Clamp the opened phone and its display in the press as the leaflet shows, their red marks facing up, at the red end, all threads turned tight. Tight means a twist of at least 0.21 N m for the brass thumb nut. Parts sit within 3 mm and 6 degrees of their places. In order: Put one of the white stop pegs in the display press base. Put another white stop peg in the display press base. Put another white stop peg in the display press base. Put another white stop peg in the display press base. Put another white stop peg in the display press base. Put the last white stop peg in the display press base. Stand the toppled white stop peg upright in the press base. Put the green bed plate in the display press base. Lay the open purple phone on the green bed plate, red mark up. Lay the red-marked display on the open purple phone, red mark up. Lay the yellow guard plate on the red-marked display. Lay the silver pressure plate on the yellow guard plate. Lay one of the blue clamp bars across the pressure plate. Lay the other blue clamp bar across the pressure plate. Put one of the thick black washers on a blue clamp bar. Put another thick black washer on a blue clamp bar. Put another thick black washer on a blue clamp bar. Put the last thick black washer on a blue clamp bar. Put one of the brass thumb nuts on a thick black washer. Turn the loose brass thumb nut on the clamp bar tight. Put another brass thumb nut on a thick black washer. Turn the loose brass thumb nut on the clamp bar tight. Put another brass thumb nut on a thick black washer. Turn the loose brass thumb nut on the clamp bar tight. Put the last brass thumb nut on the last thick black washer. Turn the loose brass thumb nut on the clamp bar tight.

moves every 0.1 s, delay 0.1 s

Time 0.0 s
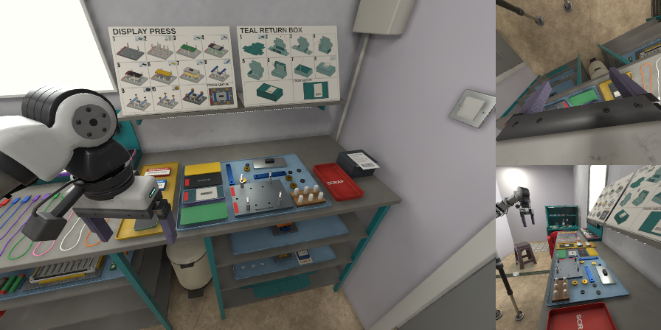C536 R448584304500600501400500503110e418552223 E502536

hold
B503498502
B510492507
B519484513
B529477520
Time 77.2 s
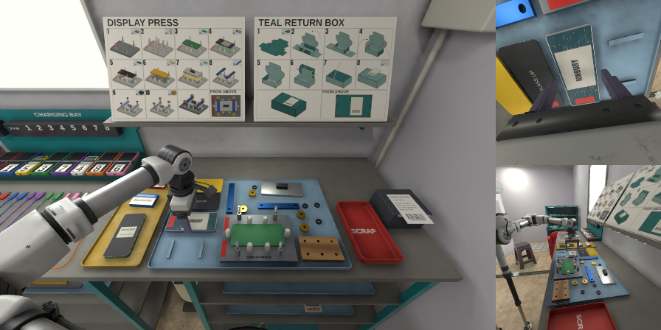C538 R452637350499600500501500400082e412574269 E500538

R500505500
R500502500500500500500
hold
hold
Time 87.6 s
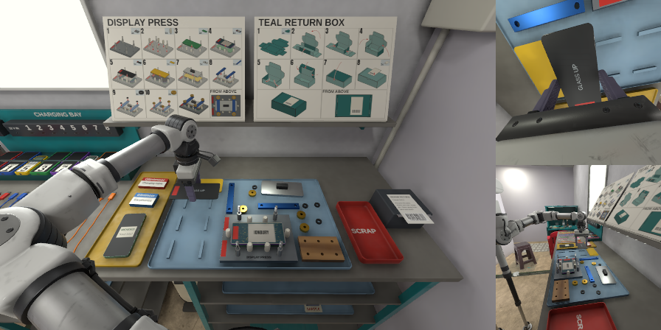C538 R454623368499600500501500400073e419567286 E500538

R548492470
R556499465
R559501464
R560501463
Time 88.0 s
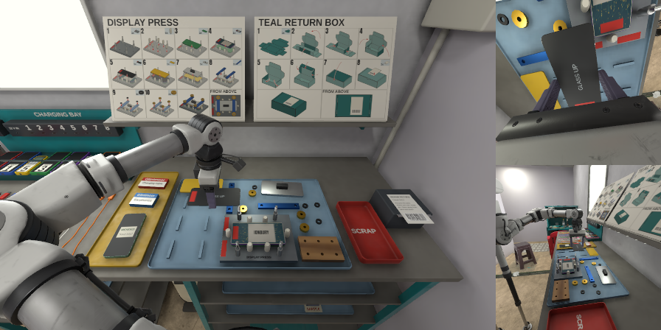C538 R474619356499600501501501400073e420562284 E500538

R560501464
R555503466
R547507471
R533517480
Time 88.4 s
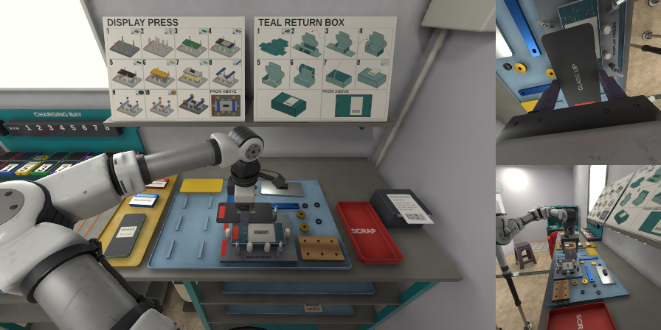C538 R498620342499600501501501400073e424559290 E500538

R519527488
R508526495
R503519499
R501509500
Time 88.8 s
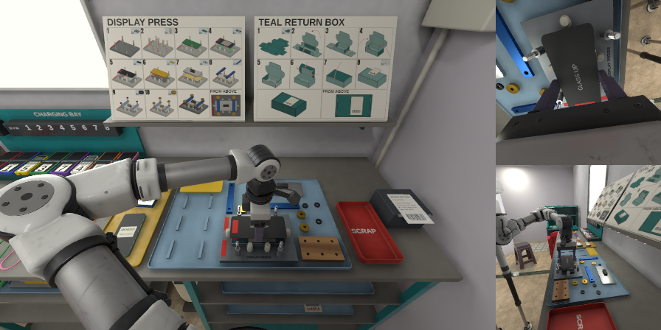C538 R505630338499600500500500400073e427561295 E500538

R500503500
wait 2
R499501500
R499504500
R500505500499499501500
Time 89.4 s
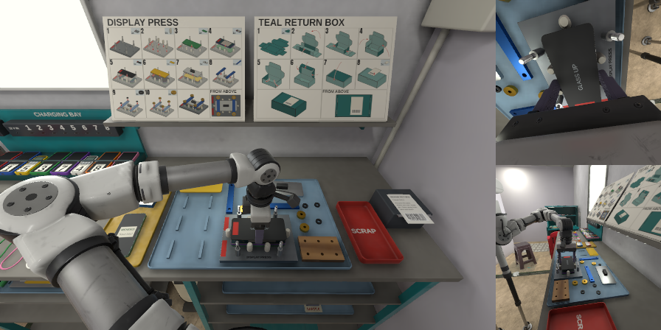C538 R505631338499600500500500400073e427562296 E500538

R500505500
R500504500500500500500
R500504500
R500505500
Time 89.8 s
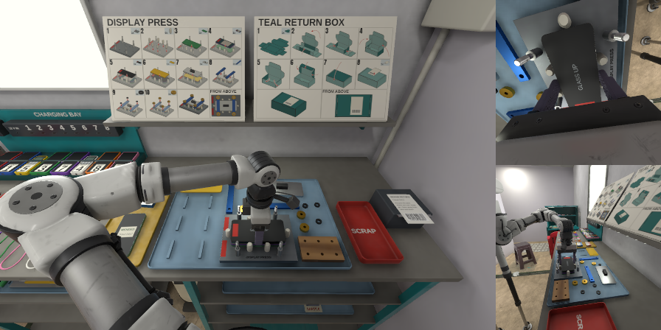C538 R505634338499600500501500400073e427563297 E500538

R500505500
R500504500
R500504500
R500504500
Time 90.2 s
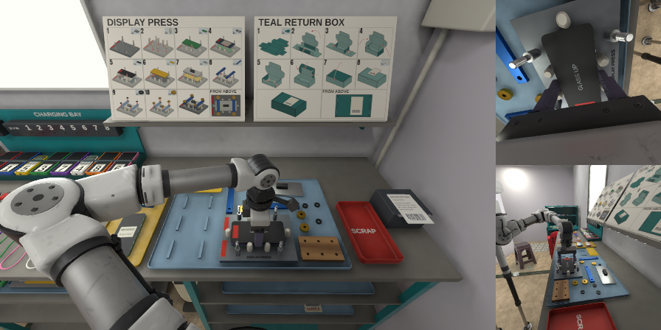C538 R505635338499600500501500400073e427564297 E500538

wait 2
R500501500
R500501500500500500510
R500500500500500500509
hold
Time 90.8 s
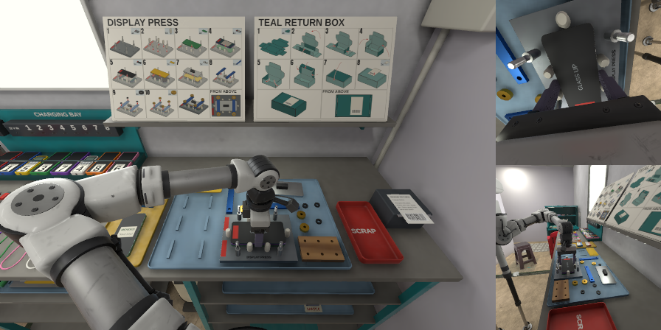C538 R505636338499600501501501400073e427564297 E500538

hold
R499499500
R499491500
R499481500e500494497
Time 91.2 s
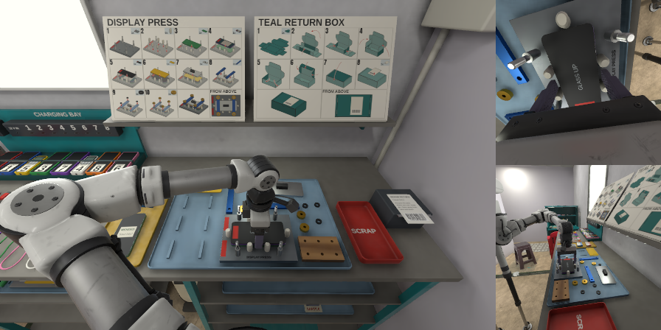C538 R505636338499600501501501400082e426564297 E500538

R498469502e500489495
R493462506500500499500e498488491
R482469514500500494500
R471482523500500487500
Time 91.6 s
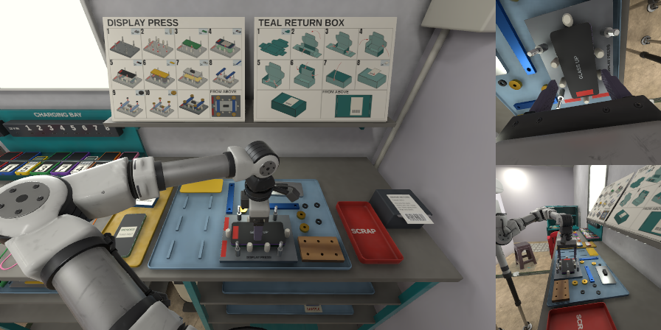C538 R504624339500600501501501400082e426560294 E500538

R459493533500500482500
R452497539500500480500
R448498541500500480500
R448498541500500480500
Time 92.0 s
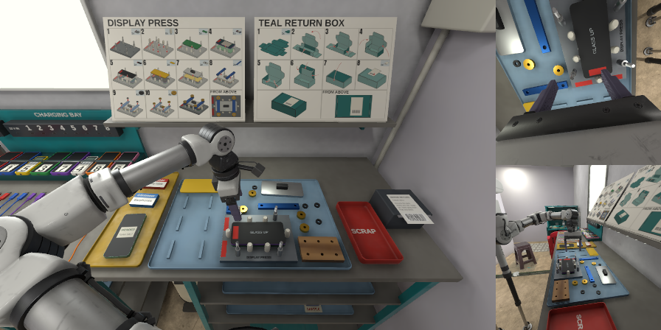C538 R488619351522598500501500400082e417571283 E500538

R448498541500501480500
R449498541501500481500
R454501537501500482500
R462505530500500484500
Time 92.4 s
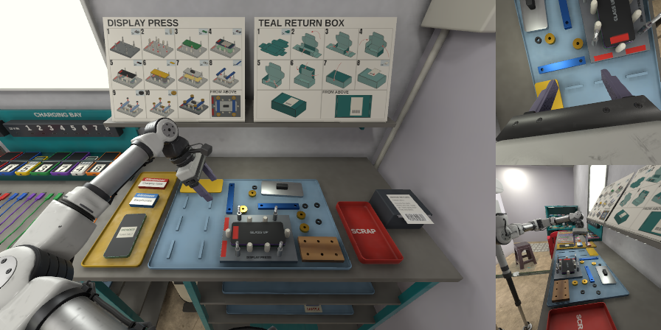C538 R466619368549587500501500400082e416585282 E500538

R474518520500500490500
R486529512
R495528505
R499519502
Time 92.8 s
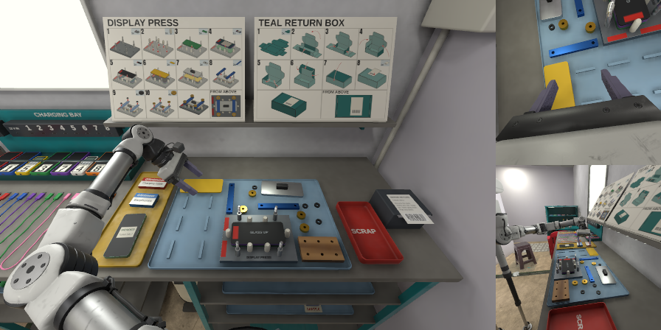C538 R454626376563578500501500400082e419593287 E500538

R500509500
R501503500500500500500
hold
hold
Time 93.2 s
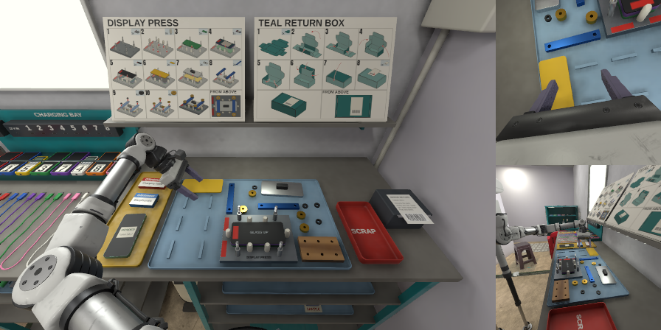C538 R454631377562578500500500400082e419595287 E500538

R500507506
R500514512
R500517516
R500516515
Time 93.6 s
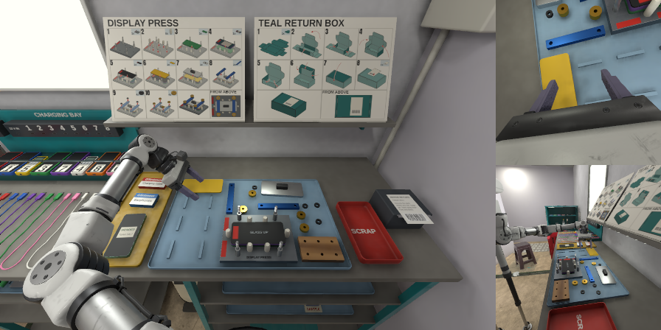C538 R454634380562578500500500400082e420596289 E500538

R500513512
R500510509
R500505504
R500502499
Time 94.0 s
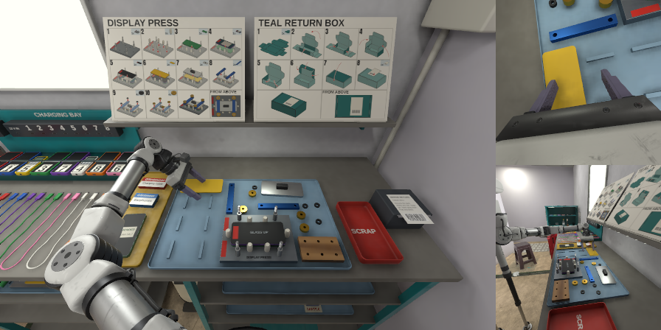C538 R454639384562578500500500400082e423598294 E500538

R500500497
R500499496
R500495495
R500490494
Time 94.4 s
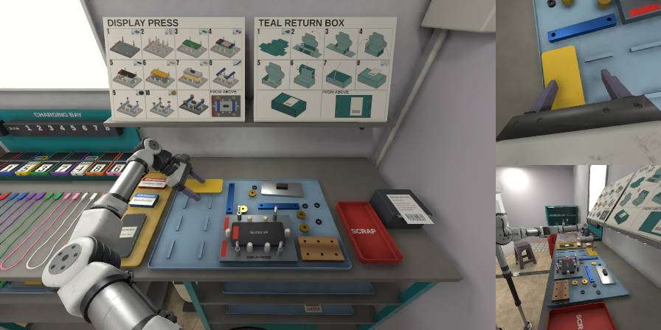C538 R454639383562578500500500400082e423598293 E500538

R500489491
R500492489
R500496492
hold
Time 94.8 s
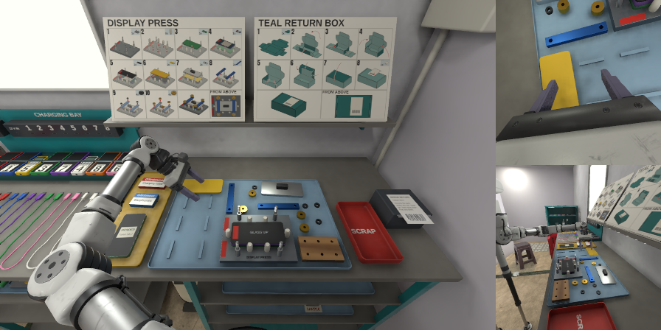C538 R454635380562578500501500400082e421597290 E500538

hold
hold
R499502505
R499504511
R499505521
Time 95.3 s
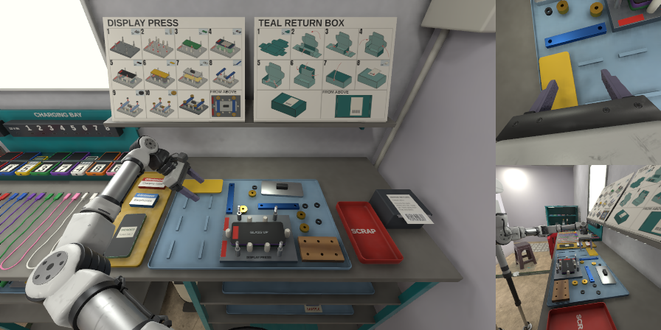C538 R454635380562578500500500400082e421597290 E500538

R500505527
R500505526
R500505519
R500506510
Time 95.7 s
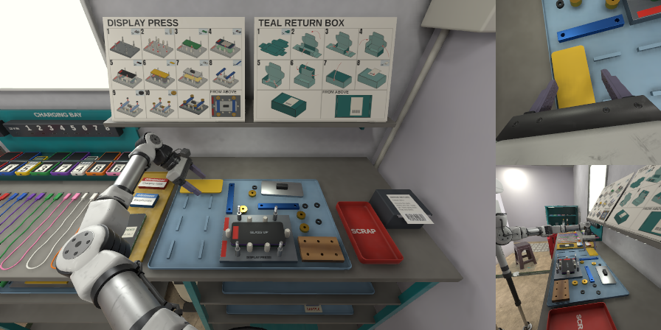C538 R453638389562578500500499400082e427596300 E500538

R500507504501500500484
hold
R500502500
hold
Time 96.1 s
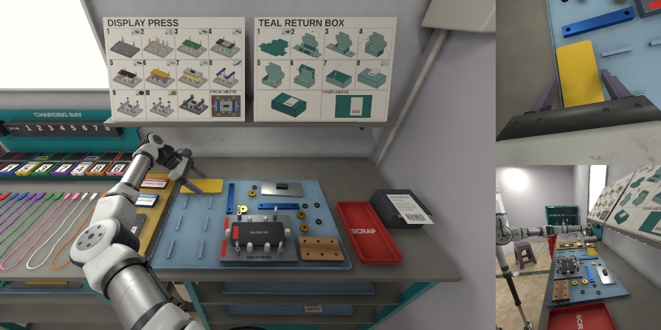C538 R453640392562578500500500400077e429597303 E500538

hold
hold
R500500499500500500493
R500498495
R500495488
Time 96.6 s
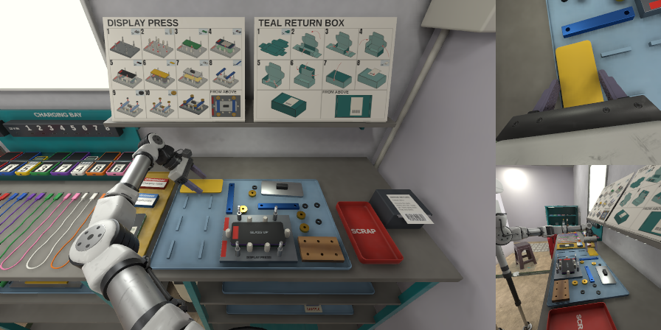C538 R453640392562578500500500400073e429597302 E500538

R500491478
R500487471
R500477474
R501467481
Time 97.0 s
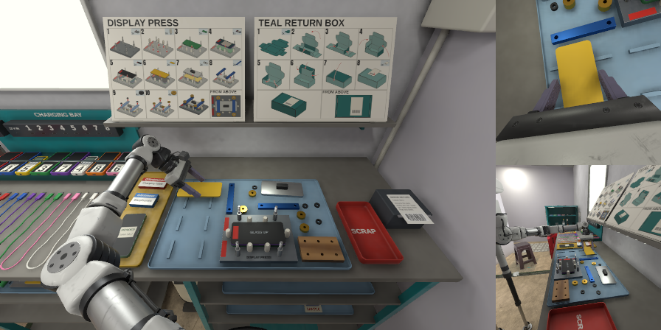C538 R453636382562578501501501400073e423597294 E500538

R504460485499500500500
R509461483
R522473477
R535486470e489498478
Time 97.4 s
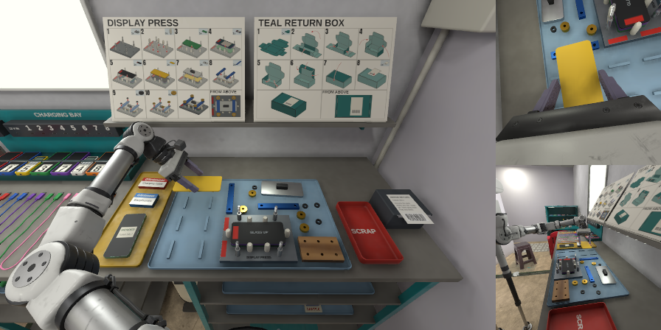C538 R456620375562578501501500400073e419592287 E500538

R545496465e489503474
R550499462
R553500460
R554501460
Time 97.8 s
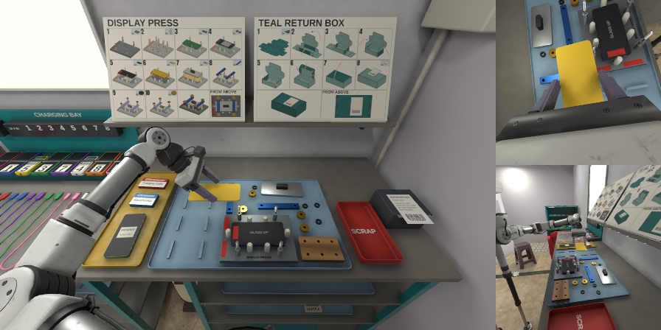C538 R475618361562578501501500400073e414592277 E500538

R554501460
R552501461
R547504465
R539508471
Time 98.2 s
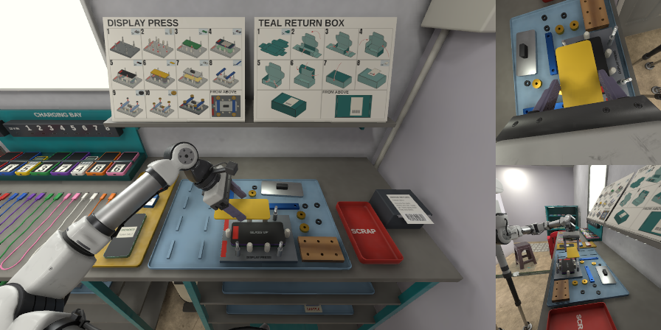C538 R497618345562578501501501400073e412594272 E500538

R527518481
R515525490
R506524496
R502517499
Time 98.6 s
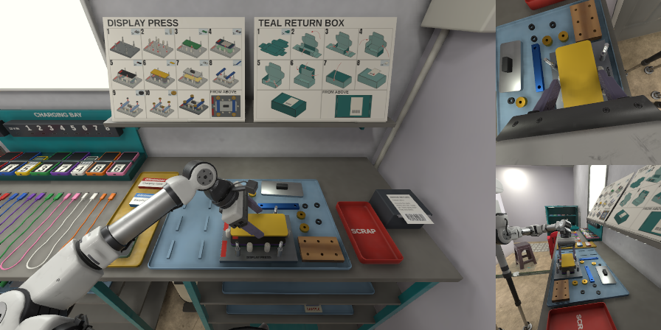C538 R507626338563578501501500400073e413597271 E500538

R500508500
R500503500
hold
hold
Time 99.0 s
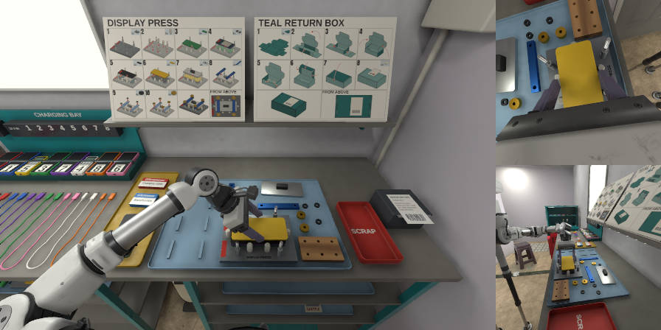C538 R507630338563578501501500400073e413599270 E500538

hold
R498501499
R497504499499501501500
R498505499
R499505500
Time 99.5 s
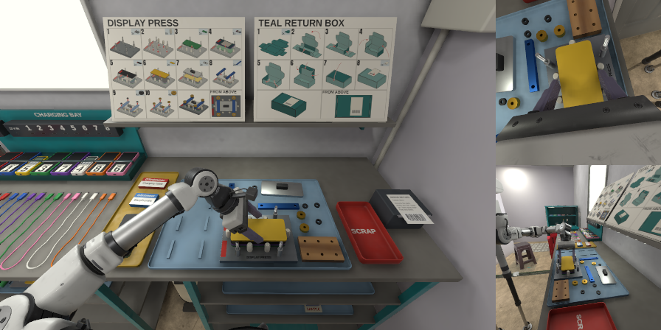C538 R507631338562579500500500400073e413599270 E500538

R500505500
R500505500
R500505500
R499505500
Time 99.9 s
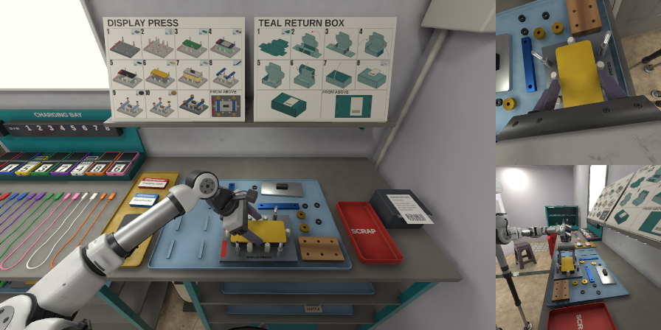C538 R507633337562579499500500400073e413600270 E500538

hold
R500501500
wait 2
R500501500500500500510
R500499500500500500509
R500492500
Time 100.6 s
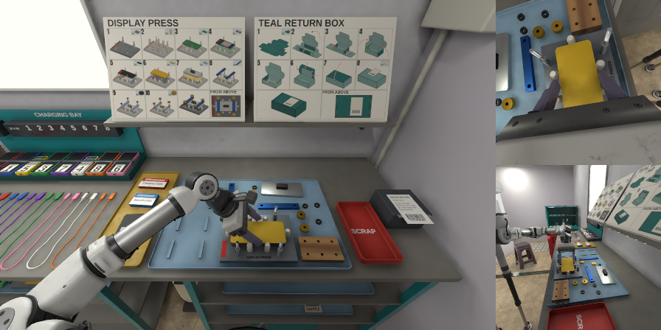C538 R506634338562579500500500400073e413601269 E500538

R500482500
R502471503
R505465506499499501474
R508473511497491503500
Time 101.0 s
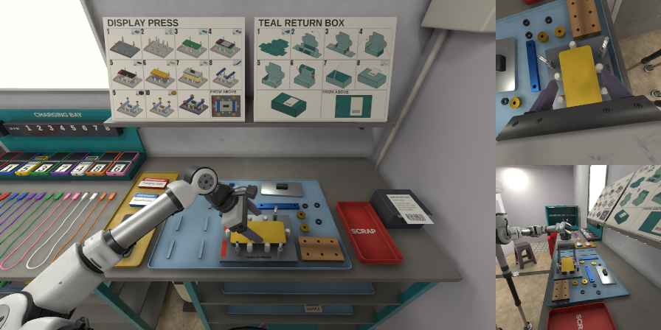C538 R507627338562579500500500400082e413597271 E500538

R511485516496480505500
R518495524493468508500
R523500532491460510500
R526503537490455511500
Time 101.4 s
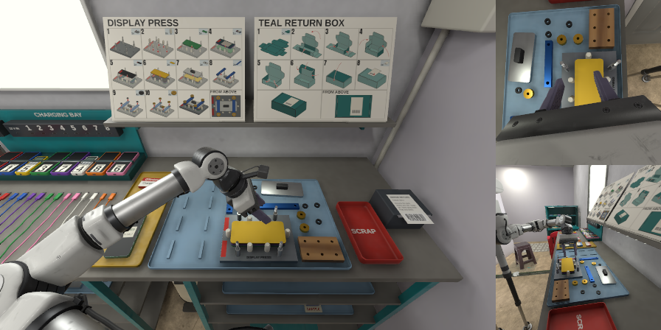C538 R511619345555583510526495404056e414584278 E500538

R526503539491454511500
R526502539491453512500e551445554
R525501537491454512500e556467556
R522502533491456511500e554492554
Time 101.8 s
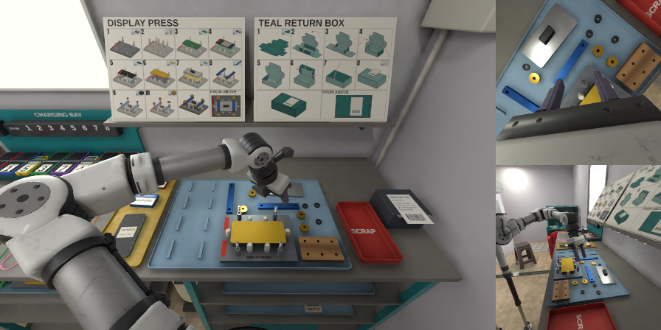C538 R522620360528593525580492440056e429558298 E500538

R517504530492461510500e550501546
R513507531495474507500e541504534
R510511535498488503500
R505516537500496501500
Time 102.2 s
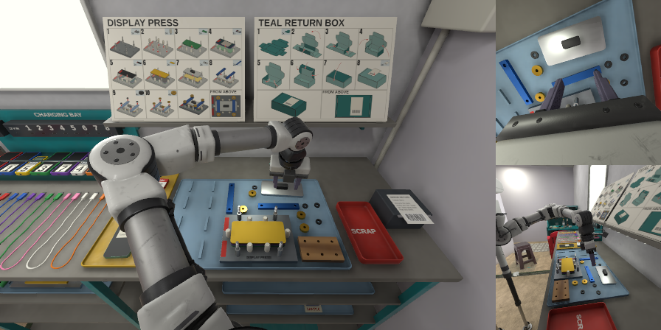C538 R530621374503597523599500489056e450556317 E500538

R502517537
R501514529
R500509518
R499504509
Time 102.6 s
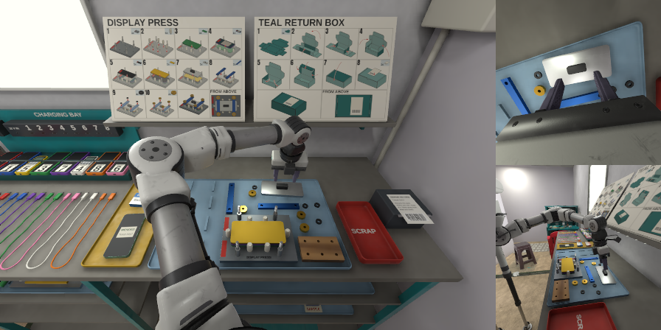C538 R531628388501598522600501493056e457562323 E500538

hold
hold
hold
R499509500
